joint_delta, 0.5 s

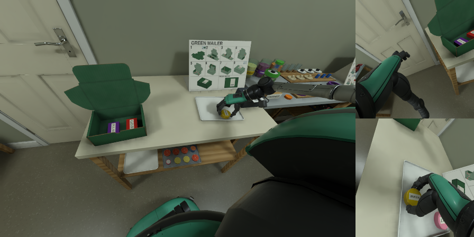R joints 59 101 -80 89 140 -47 -80, 376 -523 25, 0 1 -100, 74 67 0, 46, tips 15 14 124, 24 74 125, 6 75 125, -9 40 63, -21 40 57. L joints -12 56 34 131 70 -70 11, 433 328 172, 13 -16 -98, -97 19 -17, 96, tips 16 36 106, 21 -130 107, 4 -130 108, -13 -131 105, -31 -125 83. Torso joints 234. Base. Head -30 42. Camera 130 -42 483, 55 -37 -75, -50 -87 7

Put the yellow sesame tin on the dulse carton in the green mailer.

R511550580575443458611485t501518497i499490498m500490497r499501495l500501497 Lt500500500i500500500m500500500r500500500l500500500 B500500500
